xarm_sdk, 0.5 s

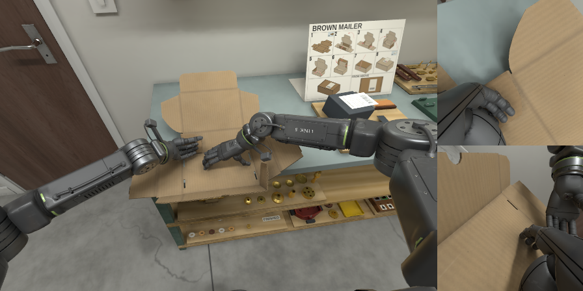R 503 -88 -3, 1 2 -100, 3 100 2, 81, tips 13 -32 88, 18 110 90, 3 110 90, -11 110 88, -26 106 69. L 571 2 70, 32 -94 -11, -54 -28 79, 49, tips 13 -8 105, 18 -69 105, 3 -69 105, -11 -71 102, -23 -72 92. Base. Head -8 49. Camera 128 -10 543, 65 -9 -75, -13 -99 0
right.set_servo_cartesian([503.1, -87.8, -2.6, 178.6, 0.5, 178.1])
right.set_gripper_position(850)
right.move_thumb(12.6, -31.6, 88.3)
right.move_index(18.0, 109.9, 89.6)
right.move_middle(3.3, 109.8, 90.5)
right.move_ring(-11.0, 110.4, 88.3)
right.move_little(-25.9, 105.6, 69.2)
left.set_servo_cartesian([571.4, 2.0, 69.5, 98.0, -37.0, 14.2])
left.set_gripper_position(512)
left.move_thumb(13.0, -8.3, 104.7)
left.move_index(17.8, -69.5, 105.4)
left.move_middle(2.9, -69.5, 105.2)
left.move_ring(-10.9, -70.6, 102.0)
left.move_little(-23.3, -72.3, 92.0)
base.move(0.0, 0.0, 0.0)
head.move(-7.7, 48.7)

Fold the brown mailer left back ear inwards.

right.set_servo_cartesian([502.4, -89.7, -12.5, 179.7, -0.1, 178.2])
right.set_gripper_position(844)
right.move_thumb(11.6, -26.6, 92.6)
right.move_index(17.6, 109.6, 90.0)
right.move_middle(3.3, 93.4, 98.9)
right.move_little(-25.7, 105.7, 69.3)
left.set_servo_cartesian([559.2, 21.8, 80.5, 93.8, -30.6, 12.7])
left.set_gripper_position(525)
left.move_thumb(13.1, -8.1, 104.7)
left.move_middle(3.4, -71.6, 105.2)
left.move_ring(-10.2, -70.5, 102.0)
left.move_little(-23.2, -72.9, 91.9)
